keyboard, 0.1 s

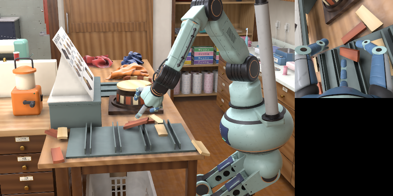R -21 532 1548, -38 69 61, 50 71 -50, 74, tips 0 -51 146, 37 21 147, -36 21 147. Base. Camera 633, 0 30 95, 100 0 0

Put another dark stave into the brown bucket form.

> d3 r3 s3 i2 q7 j4 x11 thumb 0 4 0 middle 2 -1 0
